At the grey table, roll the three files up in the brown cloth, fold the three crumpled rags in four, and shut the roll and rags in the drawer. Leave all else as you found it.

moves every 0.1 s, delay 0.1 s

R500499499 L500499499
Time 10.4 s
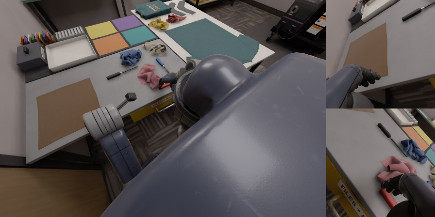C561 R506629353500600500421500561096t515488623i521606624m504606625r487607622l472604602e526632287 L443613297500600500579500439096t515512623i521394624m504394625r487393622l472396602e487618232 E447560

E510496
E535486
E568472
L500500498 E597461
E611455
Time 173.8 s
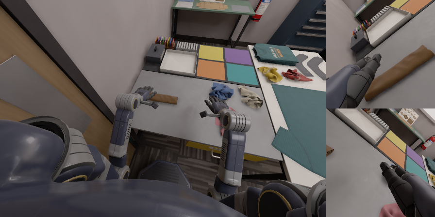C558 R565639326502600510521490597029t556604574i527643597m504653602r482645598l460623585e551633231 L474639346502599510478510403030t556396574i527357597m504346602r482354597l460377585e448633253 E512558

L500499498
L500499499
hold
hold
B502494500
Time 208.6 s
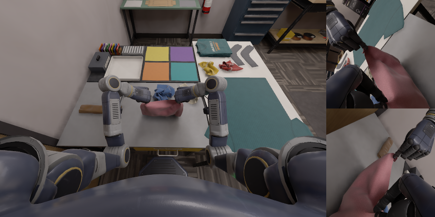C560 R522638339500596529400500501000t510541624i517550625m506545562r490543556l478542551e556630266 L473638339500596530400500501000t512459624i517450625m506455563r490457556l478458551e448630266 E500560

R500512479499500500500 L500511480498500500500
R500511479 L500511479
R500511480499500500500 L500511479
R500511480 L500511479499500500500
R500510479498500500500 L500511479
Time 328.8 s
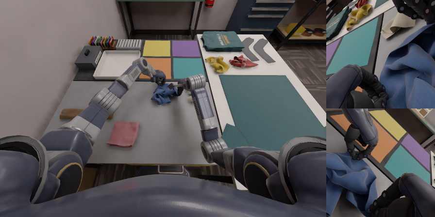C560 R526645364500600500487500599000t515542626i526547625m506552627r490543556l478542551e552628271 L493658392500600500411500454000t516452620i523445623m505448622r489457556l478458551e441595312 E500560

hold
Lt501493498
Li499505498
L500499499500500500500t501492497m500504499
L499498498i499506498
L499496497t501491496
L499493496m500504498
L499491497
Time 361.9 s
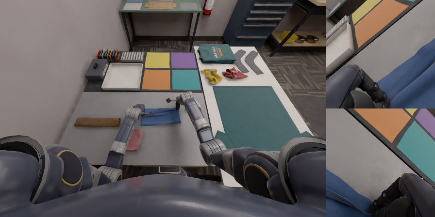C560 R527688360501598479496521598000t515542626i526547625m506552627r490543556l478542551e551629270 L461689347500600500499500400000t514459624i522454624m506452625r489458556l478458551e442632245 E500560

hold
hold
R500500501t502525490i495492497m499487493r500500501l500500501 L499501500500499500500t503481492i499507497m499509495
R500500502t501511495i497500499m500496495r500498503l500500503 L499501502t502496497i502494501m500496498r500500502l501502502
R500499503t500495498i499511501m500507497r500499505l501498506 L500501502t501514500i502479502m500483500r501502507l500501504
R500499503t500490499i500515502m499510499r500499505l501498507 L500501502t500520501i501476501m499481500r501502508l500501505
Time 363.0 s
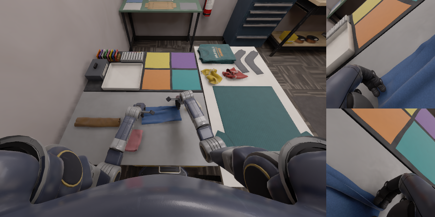C560 R527689362501598479496521598019t515530624i524564625m506563625r490541564l478539559e551628272 L460689350500600500500500400037t515479624i523427625m506428625r490460566l478460558e441632248 E500560

R500500503 L499500503499500500500l501500501
R500500502i500499500r500499501 L499500503l501500501
R500499502i500498500r500499501 L500499502
R500499502 L500499502
R500499502 L500500502
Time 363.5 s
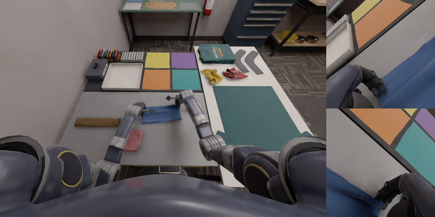C560 R527689364501598479496521598017t515531624i524563625m506563625r490540566l478539560e551627274 L460689352500600499500499400036t515479625i523428625m506428625r490460566l479461559e439632250 E500560

hold
R500500500
L500499499
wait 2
R501499500t500495500i500505501m500505500 L500499500t500505500i500496501m500496501
R501499501t500488500i500511501m500511500 L500499501t500510500i500490501m500490501
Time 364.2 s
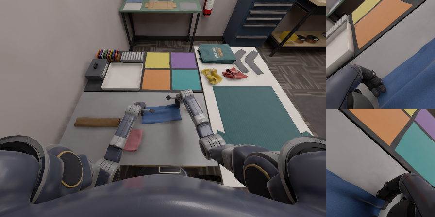C560 R527689365501598479496521598017t515531624i524563625m506563625r490540566l478539560e551627275 L460690352500600499500499400036t515479625i523428625m506428625r490460566l479461559e439632251 E500560

R500499502i500510500 L500500502m500491500
R500499502 L500500502m500493500
R500499501 L500500501m500496500
R500499501 L500500501t500502500i501498500m500497500
R500499502 L500500501i501498499
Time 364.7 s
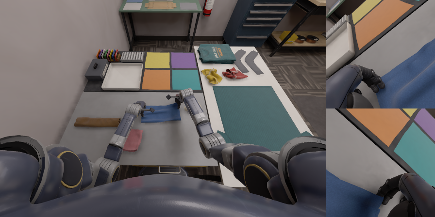C560 R527689366501598479496521598039t515520624i524574625m506574625r490540566l478539560e551626276 L460690353500600499500499400055t515488625i523419626m506418626r490460566l479461559e438632252 E500560

R500499502 L500500501
R500499502 L500500502
L500499502m500501500
R500499500 Li499501501
Lm500501500
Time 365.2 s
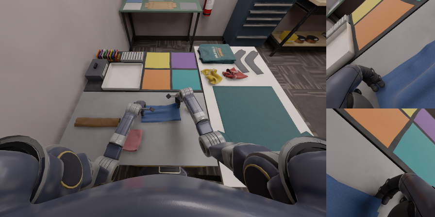C560 R527689367501598479496521598040t515519624i524574625m506574625r490540566l478539560e550626277 L460690355500600499500499400058t515489625i524417625m507416625r490460566l479461559e438632254 E500560

Li500501500m500501500
R500500499
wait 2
R500498499 L500498499t500496500i500504500m500505500
R500496500 L500497499t500495500i500505500
R501495500 L500495499i500505500m500505500
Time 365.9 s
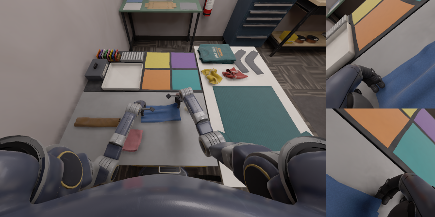C560 R527688368501598479496521598040t515519624i524574625m506574625r490540566l478539560e550625277 L460689355500600499500499400055t515488625i524419625m506419626r490460566l479461559e438632253 E500560

R501493501 L500492499t500496500i500505500m500505500
R500491502500499500500 L500491499500501500500t500496500
R500489502501498500500 L500490499500503500500t500496499m500502499
R500489501502495500500 L500490500500505500500t501487498i499506499m500506498r500500498l500500498
R499490500503493501500 L501490501500508499500t500499500i499500500m499500500r499500500l500501500
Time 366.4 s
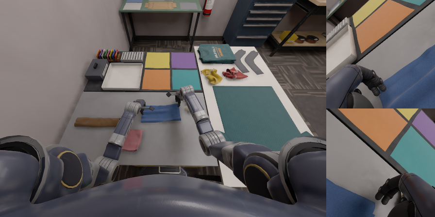C560 R527684369501598480494520598040t515519624i524574625m506574625r490540566l478539560e551625278 L460685355500600499498499400040t515481624i524426625m506426625r490460566l479461559e438632253 E500560

R499491500503490501500 L501490502501511499500m500498501l500500501
R500492500504488501500 L501490502501512500500i501497501m500497501r500500501
R499491500505488502500 L502490502500513500500i501499500
R499491500504488502500 L502491502500514500500e489497510
R499491500504488502500 L501491502500514500500
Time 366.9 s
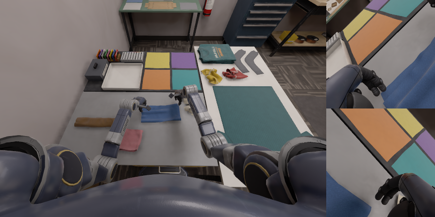C560 R527680370502599487475513596040t515519624i524574625m506574625r490540566l478539560e552626276 L461680356500600500477500403039t515480624i524426625m506426625r490460566l479461560e436632255 E500560

R499491500505488502500 L501491502500514500500
R499492499505488501500 L502490502500514500500
R499492499504488501500 L502491502500513500500
R500492499504489502500 L501492501500512499500
R499493500503490502500 L501493501500510499500
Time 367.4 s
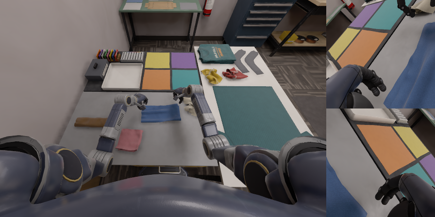C560 R526675370502600496453504588040t515519624i524574625m506574625r490540566l478539560e554627274 L462676358500600500452500412039t515480624i524426625m506426625r490460566l479461560e431630261 E500560

R499495500502493501500 L501495501500507500500
R500496500502496500500 L500496501501504500500
L500498499500502500500
hold
hold
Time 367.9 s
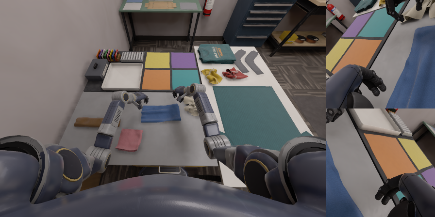C560 R526673371501600500443500582040t515519624i524574625m506574625r490540566l478539560e555627274 L462673358500600500442500419039t515480624i524426625m506426625r490460566l479461560e429629263 E500560

hold
R499500498500499500500 L502500499500501500500
R497500498500496500500 L504500497501503500500
R494501497500493501500 L506501495501506500500
R491501496500491501500 L508502493500508500500
R489502496500489500500 L511502491500510500500
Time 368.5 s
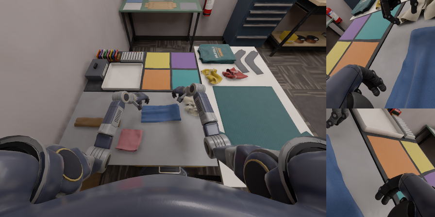C560 R524673370500600500438500579040t515519624i524574625m506574625r490540566l478539560e556626275 L464674357500600500438501422039t515480624i524426625m506426625r490460566l479461560e429629263 E500560

R487502496500487500500 L513502490500512500500
R486503495500487500500 L514503490500512500500
R486503495500487500500 L513503490500512500500
R487502495500486500500 L513502490500512500500
R487502495500486500500e502494512 L513502490500512500500
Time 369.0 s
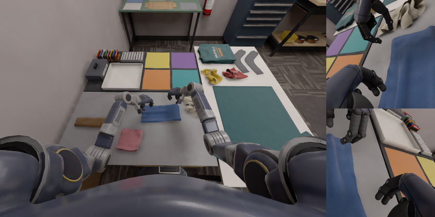C560 R517675368500600500421500562040t515519624i524574625m506574625r490540566l478539560e555625279 L470675353500600500422500437039t515480624i524426625m506426625r490460566l479461560e428629264 E500560

R487503495500487500500 L513503489500512500500
R487503495500487500500 L513503490500512500500
R486502495500486500500 L513502490500512500500
R487502495500487501500 L513502490500512500500
R487502495500487501500 L513503490500512500500
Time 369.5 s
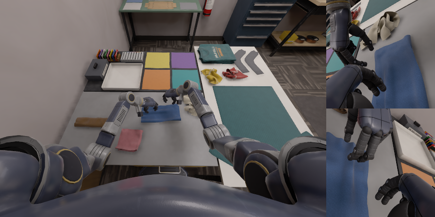C560 R510677366501600500408501539040t515519624i524574625m506574625r490540566l478539560e555621285 L477677347500600500410500457039t515480624i524426625m506426625r490460566l479461560e428628266 E500560

R486503495500486500500 L513503490500512499500
R487502496500487500500 L514502490500512499500
R487502495500487500500 L513502490500512500500
R487503494500487500500 L513503490500512500500
R487503495500487500500 L513503490500511500500
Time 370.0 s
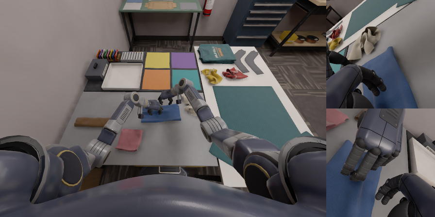C560 R502679364500600500401500514040t515519624i524574625m506574625r490540566l478539560e552617291 L485679342500600500402500479039t515480624i524426625m506426625r490460566l479461560e428627269 E500560

R488504496500489500500 L511504492500509500500
R490505496500492500500 L509506493500507500500
R493507496500495500500 L508508494500505500500
R495509497 L507509496
R496510497 L505510497
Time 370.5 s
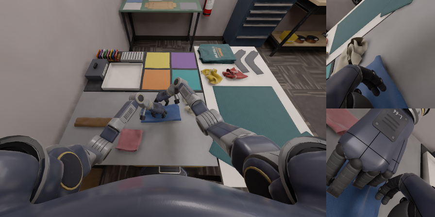C560 R496682362500600500400500496040t515519624i524574625m506574625r490540566l478539560e547612297 L491682338500600500400500495039t515480624i524426625m506426625r490460566l479461560e429626273 E500560

R496510497 L504511497
R496509498 L504509498
R497507498 L504508498
R498505498 L503505498
R499503498 L502503498
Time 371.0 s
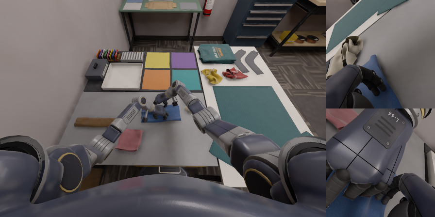C560 R494688361500600500400500495040t515519624i524574625m506574625r490540566l478539560e543610299 L493688337500600500400500495039t515480624i524426625m506426625r490460566l479461560e430626273 E500560

hold
R501500498
hold
hold
hold
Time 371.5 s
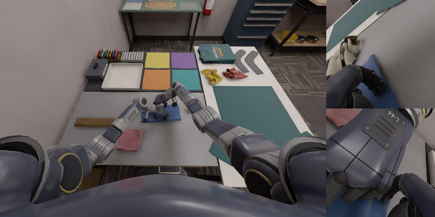C560 R493689361500600500400500496040t515519624i524574625m506574625r490540566l478539560e543610299 L494689337500600500400500495039t515480624i524426625m506426625r490460566l479461560e431626273 E500560

hold
R500498498
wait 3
L500500499
R500501499 L500502499
L500502499
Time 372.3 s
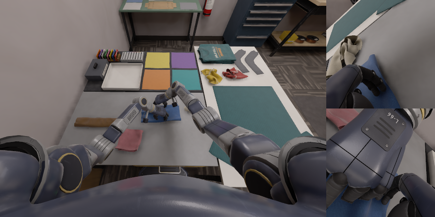C560 R493689361500600500400500496040t515519624i524574625m506574625r490540566l478539560e543610299 L494689337500600500400500495039t515480624i524426625m506426625r490460566l479461560e431626273 E500560

R500500499 L500502499
R500501499
R500501498 L500502499
R501501498 L500503499
R501502498
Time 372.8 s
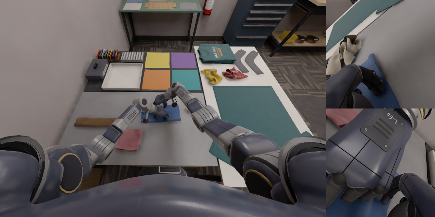C560 R493690361500600500400500496040t515519624i524574625m506574625r490540566l478539560e542609300 L494690338501600500400501495039t515480624i524426625m506426625r490460566l479461560e431626273 E500560

L500503499
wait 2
R501502498t500505500i500496500m500496500 Lt500495500i500504500m500505500
R501503498
Rt500505500i500496500m500496500 Li500504500m500505500
Rt500504500i500496500m500496500 Lt500495500i500504500m500505500
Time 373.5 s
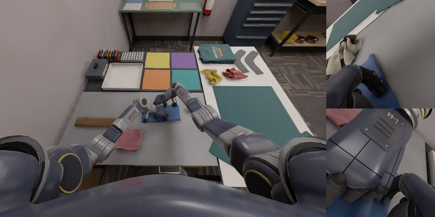C560 R493690362500600500400500496035t515521624i524571625m506571625r490540566l478539560e542609300 L494690338500600500400500495034t515478624i524429625m506430625r490460566l479461560e431626274 E500560

Rt500504500i500496500m500496500 Li500504500m500505500
Rt500504500i500496500m500496500 Lt500496500i500504500m500505500
Rt500505500i500496500m500496500 Lt500495500i500504500m500505500
Rt500505500i500496500m500496501 Lt500495500i500504500m500505500
Rt500505500i500496500m500496501 L500504498t500495500i500504500m500505500
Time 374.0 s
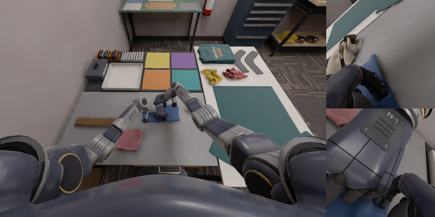C560 R493690362500600500400500496025t515525624i524566625m506565625r490540566l478539560e542608301 L494690338500600500400500495024t515475625i524435625m506437625r490460566l479461560e431626274 E500560

Rt500505500i500496500m500496500 Lt500494500i500504500m500505500
Rt500505500i500496500m500495500 Lt500494500i500504500m500505500
Rt500505500i500496500m500495500 Lt500494500i500504501m500505500
Rt500506500i500495500m500495500 L501503498t501493500i500504501m500505500
Rt500506500i500495500m500495500 Lt501493500i500505500m500505500
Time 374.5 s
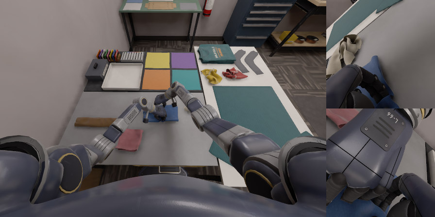C560 R493690362500600500400500496012t515531625i524559625m506557625r490540566l478539560e542608301 L494690338500600500400500495011t514469625i524442625m506444625r490460566l479461560e431626274 E500560

Rt500506499i500495500m500495500 L500504499t501492499i500507499m500506499
Rt500503499i500495500m500495500 Lt501497499i500506499m500506499
Ri500494500m500495500 L500504498i500506499m500506499
Ri500494499m500495500 Li499505499m500502499
Ri500496499m500499499 Lt501487496i498504498m499505497r500500499l500500499
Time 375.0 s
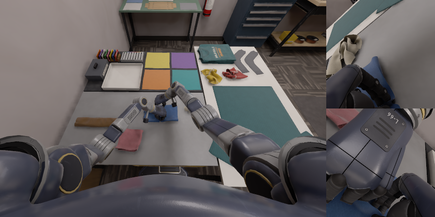C560 R493690362500600500400500496003t515534625i524552626m506551626r490540566l478539560e542608301 L494690338500600500400500495002t515466625i525449626m507449626r490460566l479461560e431626274 E500560

Rt501513496i498494497m499495497r500500499l501500499 Lt502477492i497507496m498509494r500500497l500500497
Rt502523492i496490496m499491495r500500497l501500497 Lt503469488i496511495m498513493
R502502498t503529488i496487494m499488493 Lr500500497l501499497
R502502498t504528489r500500497l501500497 Lr500500497
Rr500500497 Lr500500497l501499498
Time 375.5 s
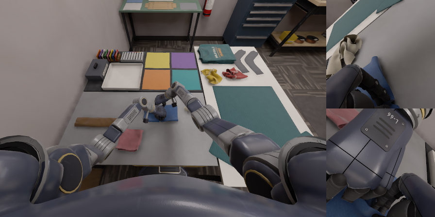C560 R493690362500600500400500496000t514535624i524550626m506549625r490540563l479539557e542608301 L494690338500600500400500495000t515465625i523450625m508449626r490460563l479460557e431626274 E500560

R501503498i495489495r500500497l501501498 Lt503470488r500500497l500500498
Ri494489495r500500497l500500498 Lr500500497l500500498
R501504498l500500498 Li497513494l500500498
Rr500501497l500500498 Lm496514492r500499498l500499498
R502503498l500501498 Ll500499498
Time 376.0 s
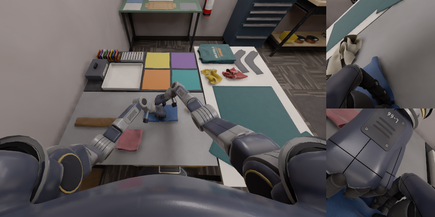C560 R493690362500600500400500496000t514536624i525550625m504550625r490540559l479539554e541608301 L494690338500600500400500495000t515464625i523450625m509449626r490460559l479460553e431626274 E500560

Lr500499498
Rr499501499l500501499 Lr499499499
Rl500501499
Rr500501499 Lr500498499
Rr500502499l500501499
Lr500499499
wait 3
R501501498 L500503498
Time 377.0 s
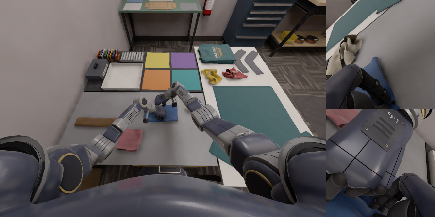C560 R493690362500600500400500496000t514536624i525550625m504550625r490543556l478542550e541608301 L494690338500600500400500495000t515464625i524450625m507449626r490457556l478459551e431626274 E500560

R501500498 L500501498
R502496498 L500497498
R502492498 L500493497
R501488498 L500489498
R500486498t504526489 L500487498
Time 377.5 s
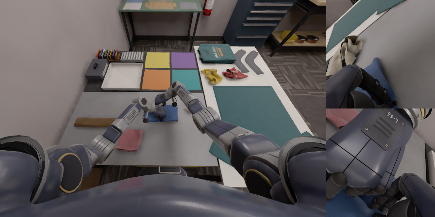C560 R493688361500600500400500496000t514536624i525550625m504550625r490543556l478542550e543610298 L494688337500600500400500495000t515464625i524449625m507449626r490457556l478459551e431626273 E500560

R500487498 L500487498
R501487499 L500487498
R501487499 L500487499
R501486498 L500487499
R500485498 L500486498
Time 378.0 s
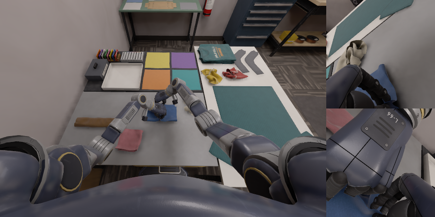C560 R493681361500600500400500496000t514536624i525550625m504550625r490543556l478542550e546613296 L494681337500600500400500495000t515464625i524449625m507449626r490457556l478459551e430626272 E500560

R500483499 L500484498
R501482499 L500482498500501500500
R501482498500500501500 L500481498
R500481498 L500481498
R500480498 L499481498
